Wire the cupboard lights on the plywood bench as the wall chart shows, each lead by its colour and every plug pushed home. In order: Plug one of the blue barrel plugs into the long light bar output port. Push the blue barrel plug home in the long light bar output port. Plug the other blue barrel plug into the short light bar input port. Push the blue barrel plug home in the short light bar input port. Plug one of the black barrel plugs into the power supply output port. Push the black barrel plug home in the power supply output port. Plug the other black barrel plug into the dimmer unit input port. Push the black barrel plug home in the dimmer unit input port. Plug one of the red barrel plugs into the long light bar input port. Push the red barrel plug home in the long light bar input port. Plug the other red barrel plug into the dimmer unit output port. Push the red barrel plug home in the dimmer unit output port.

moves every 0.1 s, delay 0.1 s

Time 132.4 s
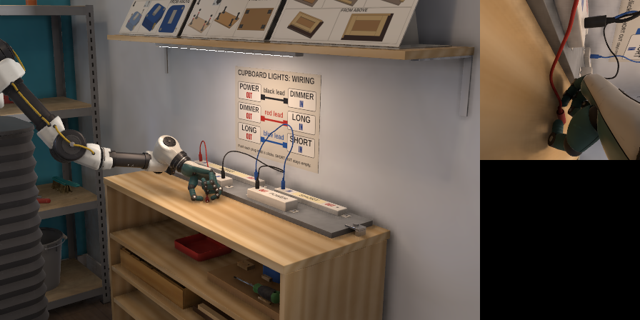C514 R474647694520573435597497525012t517528606i518565608m506544574r490540566l479539560e368601692

Ri501495500
Ri501495500
Rt501502500i501495500
Rt500503500i500495500
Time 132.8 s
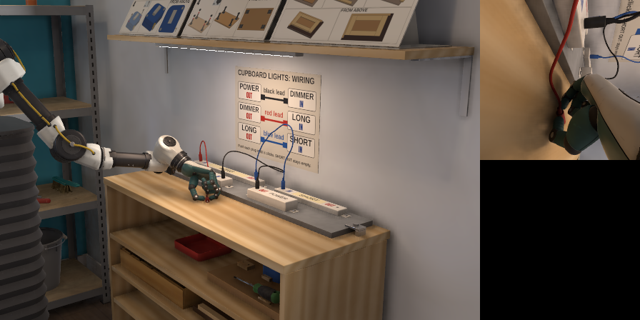C514 R475647694520573435597496525004t517532606i518560608m506544574r490540566l479539560e368601692

Rt500500501i500499499
Rt500501499i500498498m500500499r500500499l500500499
Rt501503498i501496497m500500497r500500497l500500497
R498500499
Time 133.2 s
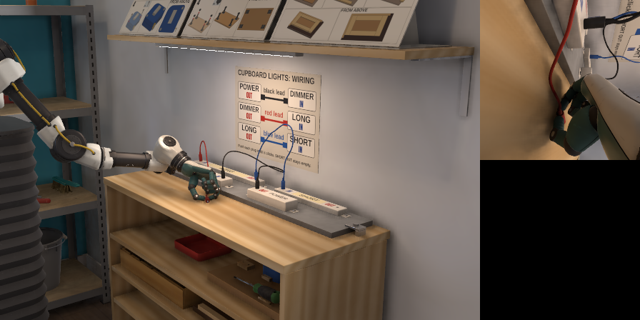C514 R475647694520573435597496525003t517533606i518558608m506544574r490540566l479539559e368601692

Rt501504499i501495499m500500497r500500497
Rm500500497r500500497l501500498
Rm500500497l501501498
Rm500500497r500500497l501501498
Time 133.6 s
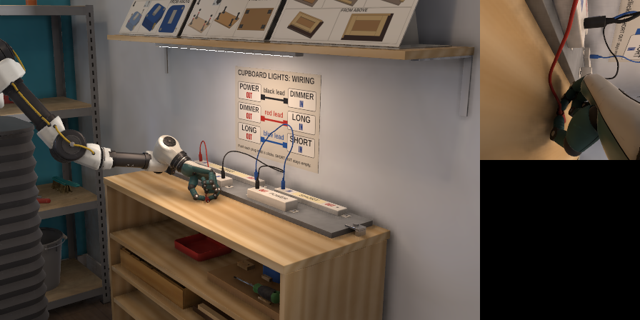C514 R475647694520573435597496525002t517534606i519558608m506544570r491540562l479540556e368601692

Rm500500497r500500497l500500498
hold
R498502499t501504498m500500497r499501497l500500498
R498503499
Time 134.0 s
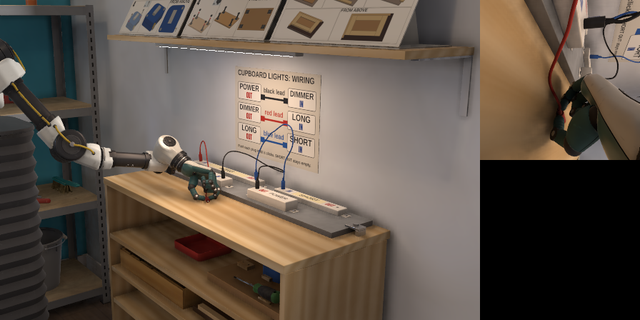C514 R475646694520573435597496525002t517534606i519557608m506544566r491540559l479540554e368601692

R498505499
R498506499m500501498r500501499l500501499
hold
hold
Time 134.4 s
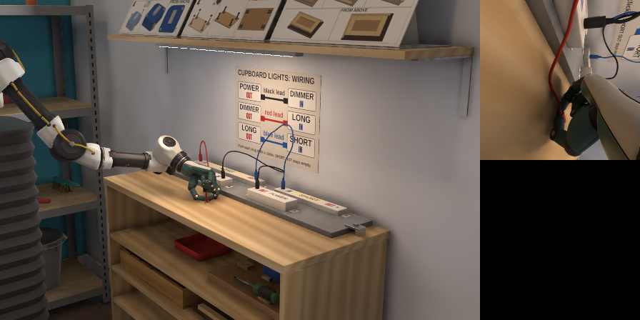C514 R475647694520573435597496525002t517534606i519558608m506544564r490541557l479541552e368601692

R497496502502501501500t502505497i501494497r500502500
R495486507505502501500t502510495i502490495m500500501r500501500
R493478515511503501500t502514492i502486492
R491476521516504501500t501511494i501490494r499501499
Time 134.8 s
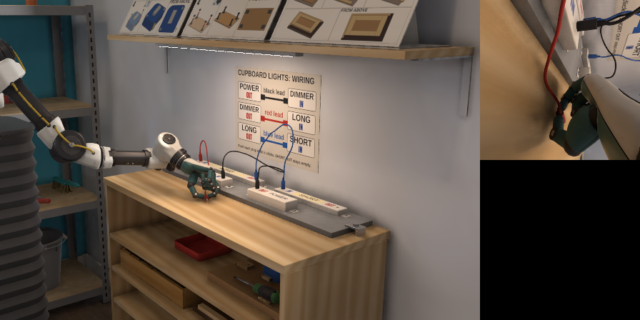C514 R474644696519576438597495524002t518534606i520557608m506545563r490542557l478541552e367601691

R489479525519504501500t500506497i499494497m500500499l500501499
R489484526519505500500t501506497
R489488527519505501500
R489490527519505501500
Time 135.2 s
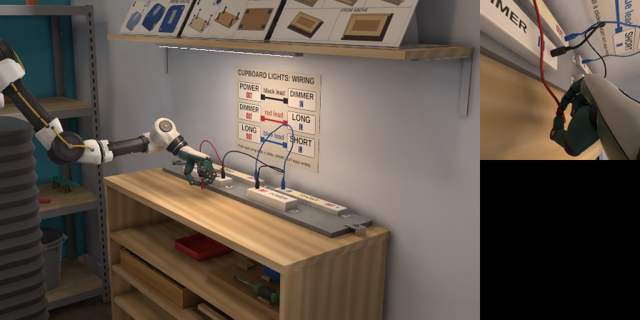C514 R470638707515590459598491515002t518534606i518558608m506545563r489543556l478542551e366602691

R489490527519504501500
R488490528519505501500
R488489528519505501500
R487489528520505501500
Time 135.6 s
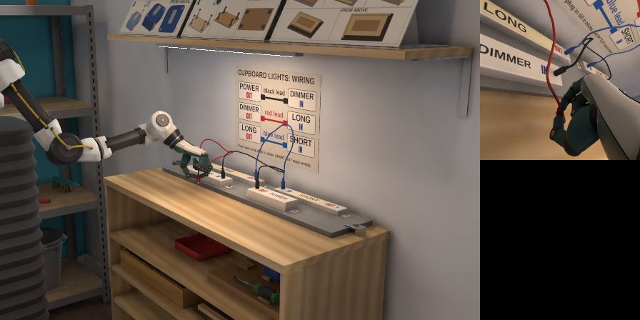C514 R466635719512598483599489506002t518534606i518557608m506545563r489543556l478542551e364603691

R487490529520504501500
R488491529519504501500
R488491528519505501500
R488491528519505501500
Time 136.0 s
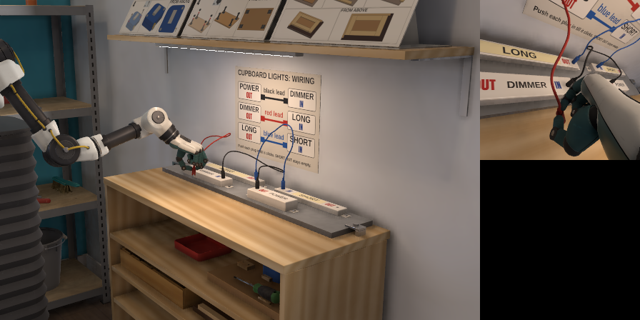C514 R461632732511599509599490497002t518534606i518557608m506545563r489543556l478542551e362605692

R488491528520505501500
R488491528520504500500
R488492526519504500500
R488493526519504501500
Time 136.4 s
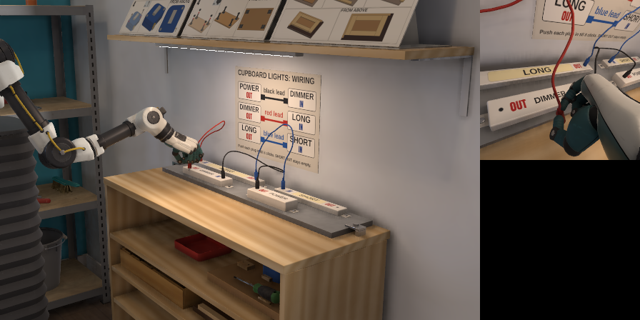C514 R457628744512593535599492488002t518534606i518557608m506545563r489543556l478542551e358607694

R490494526519505501500
R491495526519505501500
R493498524516504501500
R496501519512503500500
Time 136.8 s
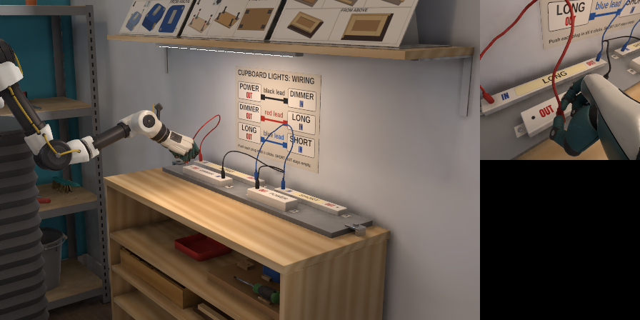C514 R454626755514581557598498480002t518534606i518557608m506545563r489543556l478542551e354609696

R500504515508502500500
R502505510505501500500
R502502506
hold
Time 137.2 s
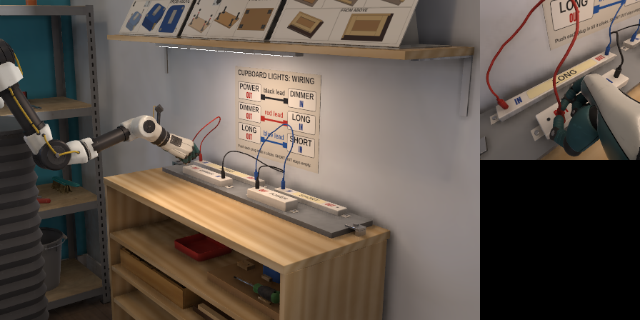C514 R454628761515575565597500477002t518534606i518557608m506545563r489543556l478542551e352609699

hold
hold
hold
R501500508505500499500
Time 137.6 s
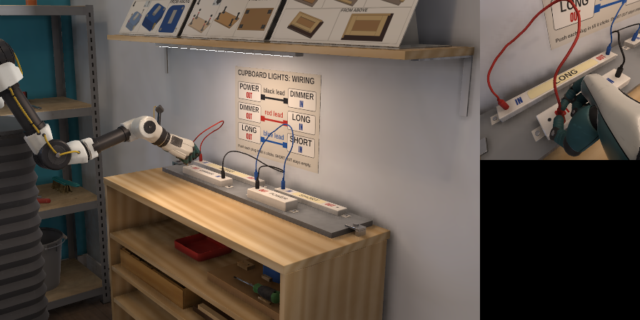C514 R455628761515575565597500477002t518534606i518557608m506545563r489543556l478542551e353609699

R504502516509500498500
R504503517509500498500
R503502512506500498500
R500501505503500499500
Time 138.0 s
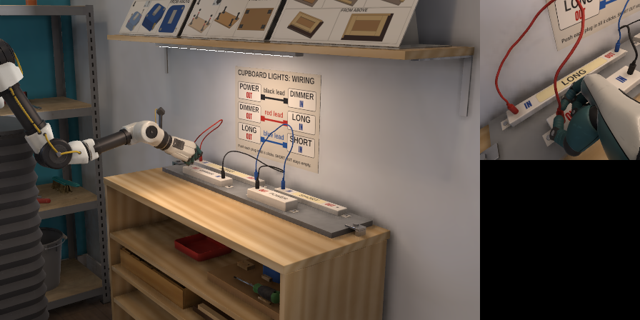C514 R456630767516567572597500478002t518534606i518557608m506545563r489543556l478542551e353609701

hold
hold
R499498500
hold
hold
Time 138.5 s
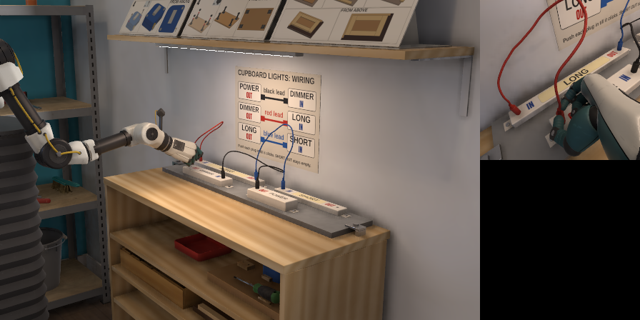C514 R457630768517566573597500478002t518534606i518557608m506545563r489543556l478542551e353609702

R499498501496500501500
R499498501493500501500
R499499502494500500500
R498502501497500500500
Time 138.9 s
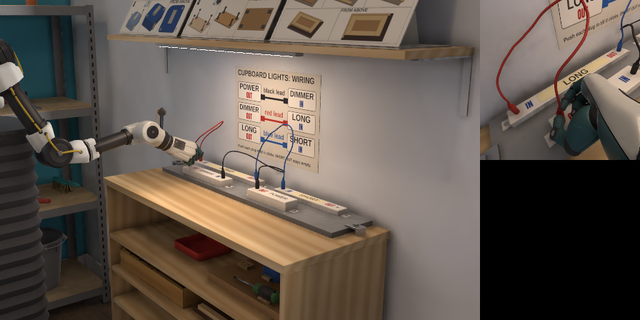C514 R457630768516570570597500478002t518534606i518557608m506545563r489543556l478542551e353608703

R498504500
R499504499
R499503500
Rt500507496i502493496
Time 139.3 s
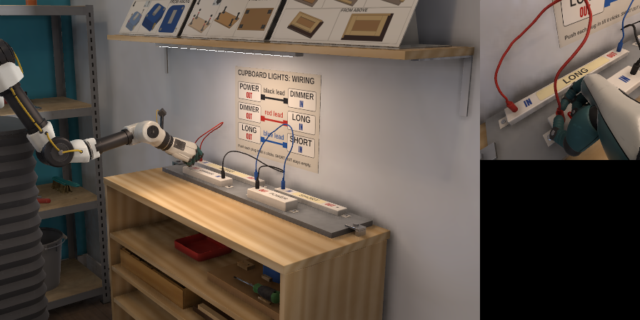C514 R457631768516571568597500478002t518534606i518558608m506545563r489543556l478542551e353608704

Rt500509495i502491495
Rt500510495i502490495
Rt500511494i502488494
Rt500513493i502487493
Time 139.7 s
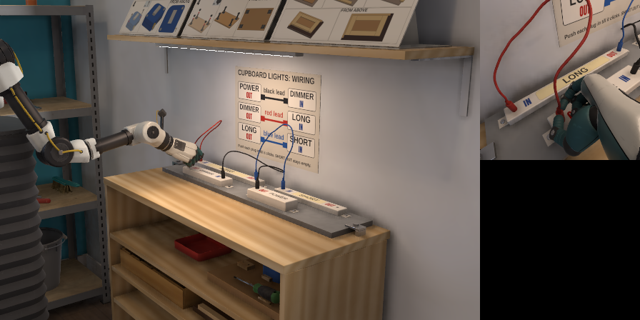C514 R457632768516571568597500478002t518534606i519558608m506545563r489543556l478542551e353608704

Rt501514492i501486491
R499501500
R499505499
R498507499
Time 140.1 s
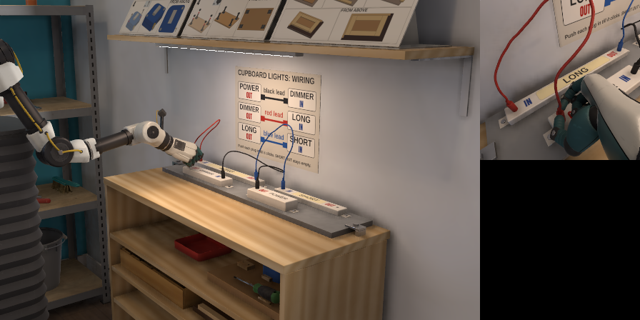C514 R457632768516571568597500478002t517534606i519558609m506545563r489543556l478542551e353608704

R498508499
R498508500
hold
hold
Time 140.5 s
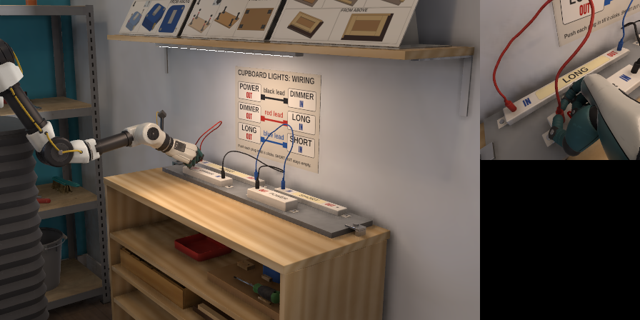C514 R457633768517571569597499478002t520534606i518557608m506545563r489543556l478542551e354608704

hold
R497506500
R497505500t499509495i502491495
R497501500t500502499i500498499
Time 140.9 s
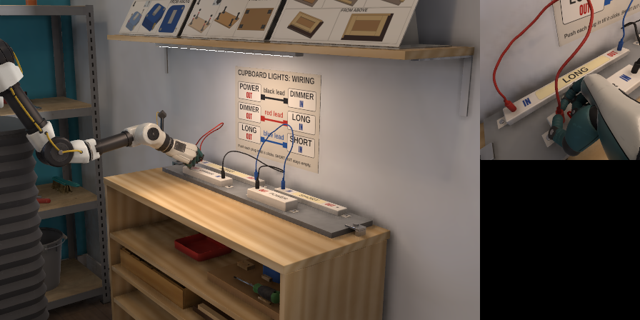C514 R457633768517571569597499478002t520534606i519557608m506545563r489543556l478542551e354608704

R497499500t500498500i500502500
R498498500t500496501i499504500
R498496499499500500500t500493501i499507500m500500502r500499501l500499501
R498492498498500500500t499495501i499507500m500499506r500500503l501498504
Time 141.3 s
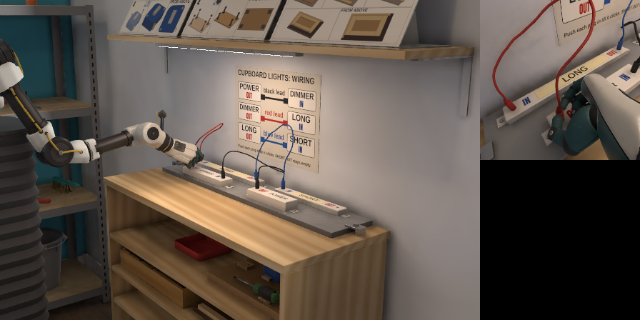C514 R457633768516571568597500478005t520532606i518559608m506545563r489543556l478542551e353608704

R498490496498500500500t498499500i499504500m500498507r500499505l500499503
R499490496498500501500i500501500m500499507r501497505l501498505
R499491496498500501500m500500506r500498505l500500503
Rr500499504l500500503
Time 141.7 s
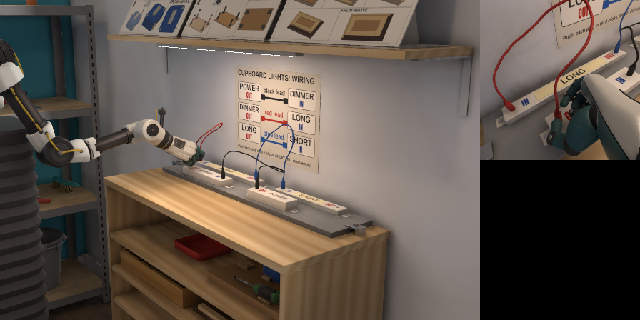C514 R457631766515573566597500478011t518528607i517566608m506543570r490541560l478540555e354608704

Rr500501503l500500502
Rr500500502
Rr500500502
Rt499503500i500497500l501499502
R499498504t499505500i500495500
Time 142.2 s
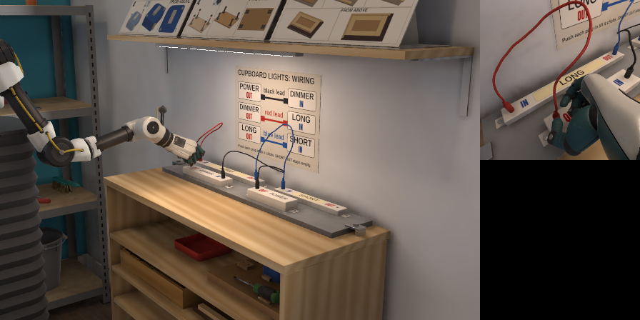C514 R457629766515574565597500478010t518529606i518565608m506543574r490540566l478540558e354608703

R500498508
R500498508t500503500i500495500
Ri501495500
Ri501495500
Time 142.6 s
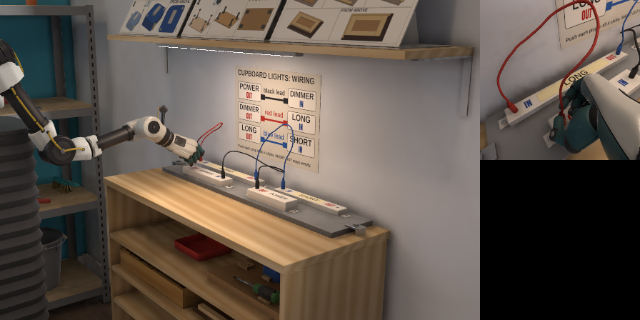C514 R457629768515574565597500478002t517534607i518560608m506543574r490540566l479539560e354607706

R499498499t500502500i500495500
R499499499t500503500i500495500
R499500500t500503500i500495500
R499502500t500499500i500499500
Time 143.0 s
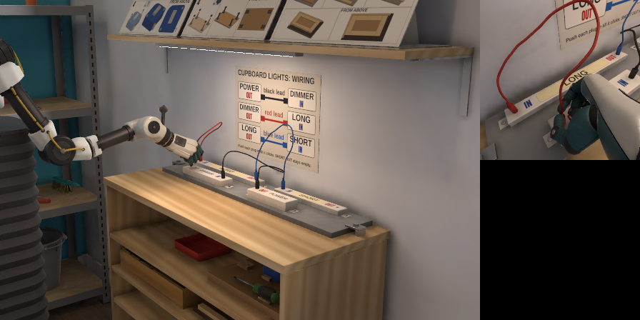C514 R457629768515574566597500478000t517536607i519554608m506543574r490540566l479539560e355607706

R498505501t501502498i501497498r500500499l500500499
R498508500t501505497i501495497m500500497r500500497l500500497
R498511500t500506497i501493496l501500497
R498515499m500500497r500500497
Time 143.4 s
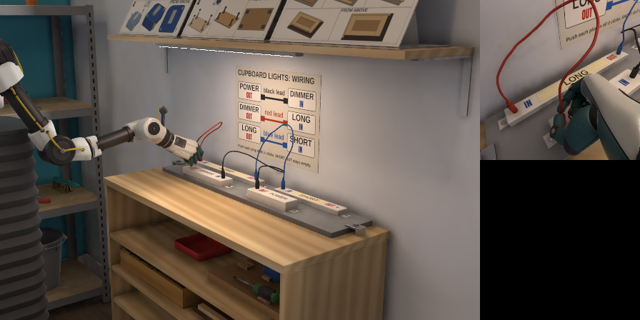C514 R457630768516574566597499478000t519536605i519554608m506544572r490540564l479539558e354607706

R497519499499500501500m500500497r500500497l501501497
R497520499m500500497
R497518499m500500497r500500497
R497513499m500500497r500500497l500500498
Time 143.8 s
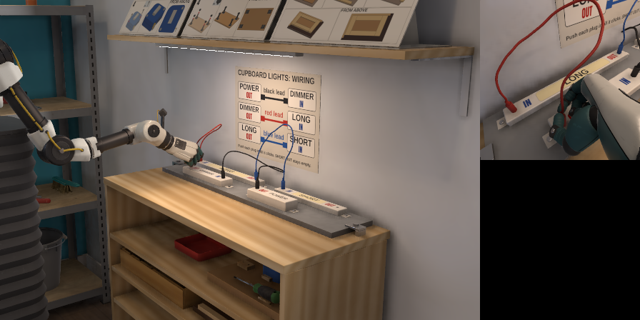C514 R458632768517573566597498478000t519536604i519553606m507544568r490540561l479540555e354607706

R497506499
R497500500m500500497r500501497l500500498
R497495500
R497494501
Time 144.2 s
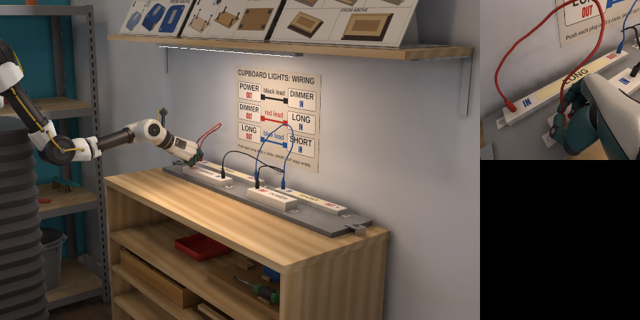C514 R457631768515574565597500478000t519536605i519553607m507544565r490541558l479540553e354607706

R498494501t500505498i501495497m500501498r500501499l500501499
R498495500t500503499i501497498
Rm500501500l500501500
Rm500500502r499500501l500500501
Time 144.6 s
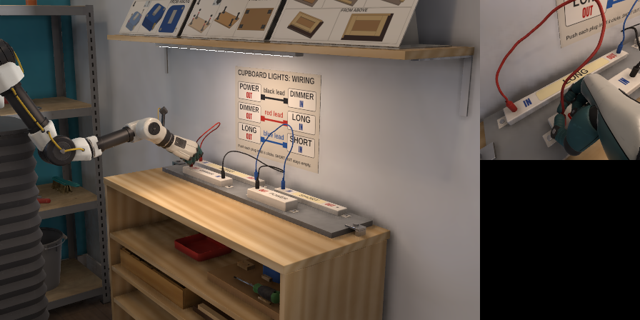C514 R457631768515574565597500478000t517536606i519553608m507545563r490542557l478541552e354607706

Rm500500503r500500502l500500502
hold
R499496500
hold
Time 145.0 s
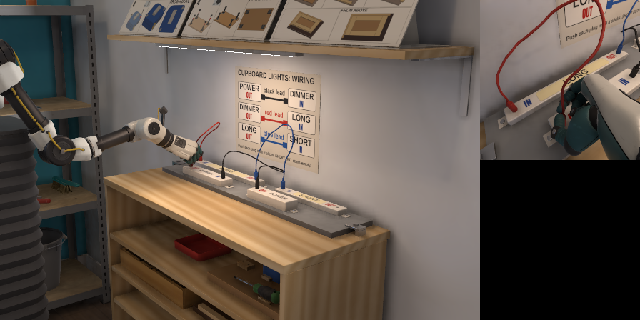C514 R457631768515574565597500478000t517536606i519553608m507545566r490542559l478541553e354607706

hold
Ri500498499m500499501
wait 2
Ri500499500r500500501l501499501
R499499499t500498500i499504500m500500502r500500502l500500502
Rt500494502i498510501m500498504r499500504l500500502
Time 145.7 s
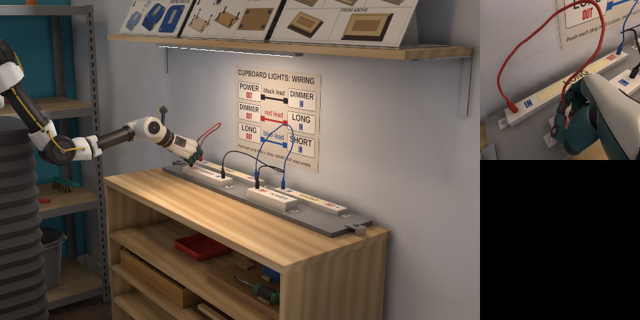C514 R457630768515574565597500478000t518537606i519552607m507544567r490542559l479540554e354607706

R498499499t500492502i498513501m500498505r499500504l501498503
Rt500493502l501498504
Rt500497499m500500502r500500502
Rt500499499m500502503r500500502
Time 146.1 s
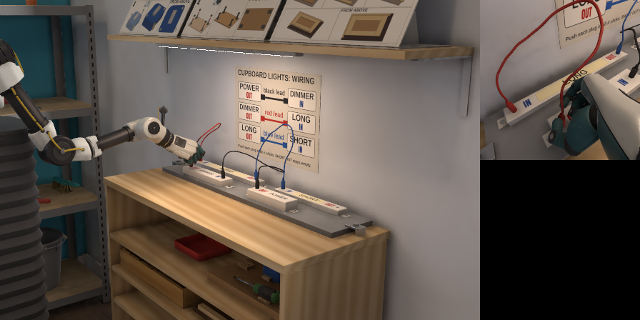C514 R457630768515574565597500478009t518529608i518564608m507542572r490542564l479539558e354607705

hold
R499498500r500499501
R499498499
R498498497
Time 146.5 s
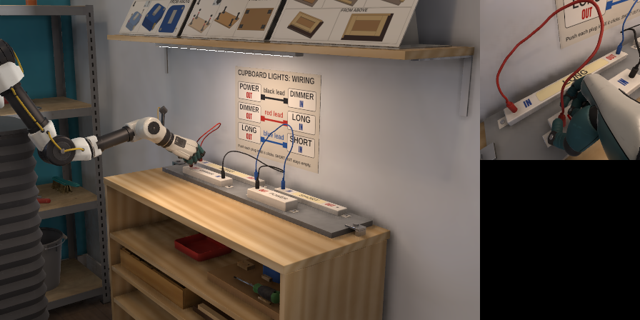C514 R457630768515574565597500478010t518529607i517565608m507544574r490541565l479539559e354607706

R497498494
R497498491
R496498489
R496499489
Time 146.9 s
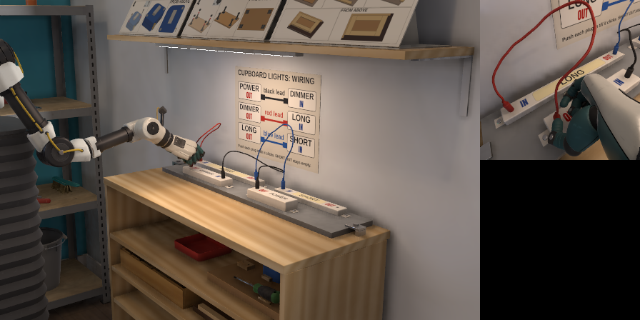C514 R457630765515574565597500478010t518529607i517565608m507544574r490541566l479539559e354608703

R496498491
R498498494
hold
hold
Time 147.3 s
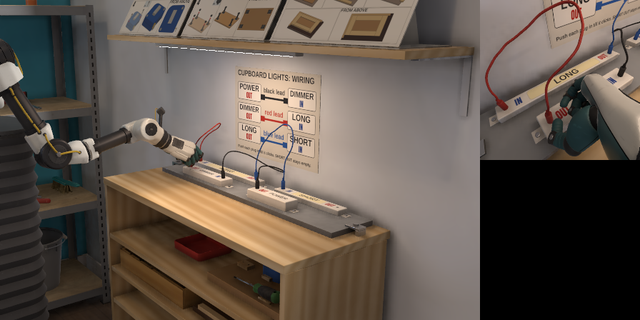C514 R456630762515574565597500478010t518529607i517565608m507544574r490541566l479539559e353609700

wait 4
R498499500
hold
hold
hold
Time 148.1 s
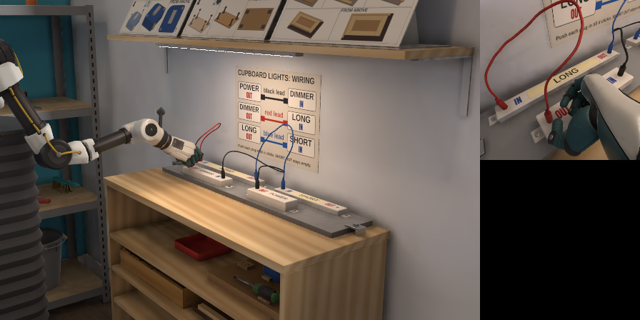C514 R456630762515574565597500478010t518529607i517565608m507544574r490541566l479539559e353609700

R496497490t500498500i500501500
R493494478
R487486466499499499500
R480477461498498499500
R470469467497496498500
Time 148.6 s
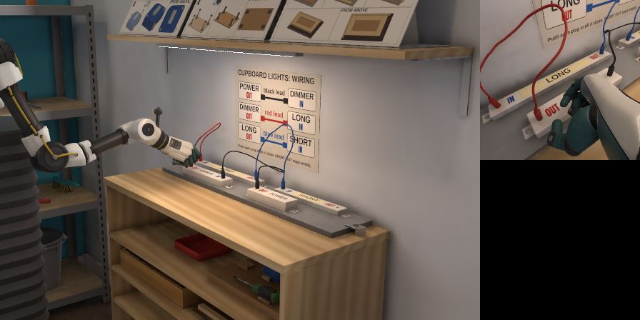C514 R453628754515574565598499478012t518527606i517566608m507544575r490541566l479539559e352610691

R462466477495495497500
R455468484494493497500
R453473486494493497500
R460479488495494497500
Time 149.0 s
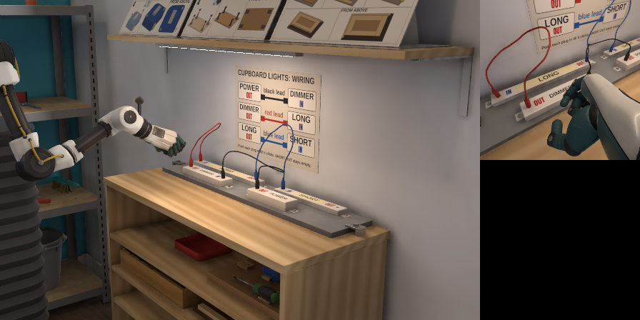C514 R439616743514578561599495484012t518527606i517566608m507544575r490541566l479539559e346612676

R469483490496495497500
R479487494497496498500
R485491497497497499500
R492495499
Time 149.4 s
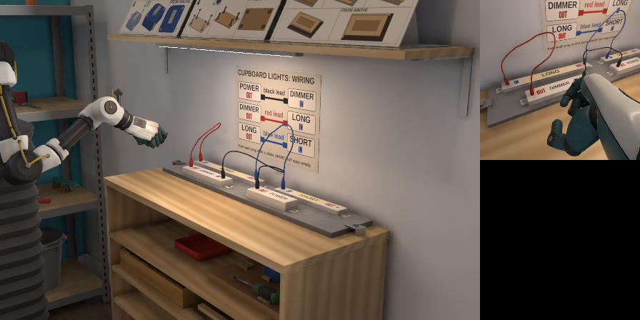C514 R426610739513581558599490491012t518527606i517566608m507544575r490541566l479539559e340612668

hold
hold
hold
hold
hold
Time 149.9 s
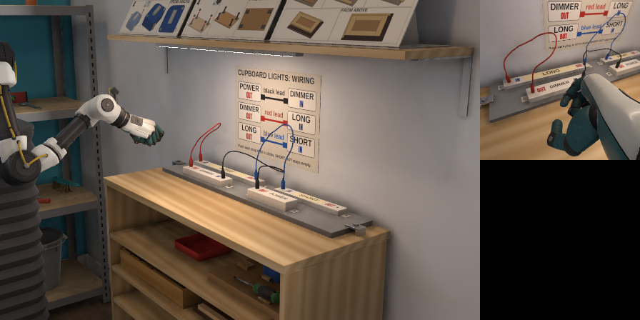C514 R424609738513582556599490493012t518527606i517566608m507544575r490541566l479539559e339612668

R500499502
hold
hold
hold
hold
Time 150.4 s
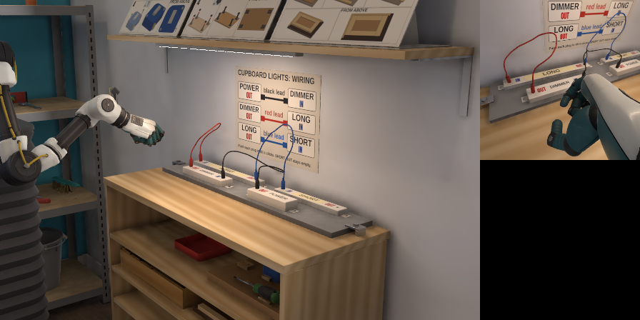C514 R424609738513582556599490493012t518527606i517566608m507544575r490541566l479539559e339612668

hold
hold
hold
hold
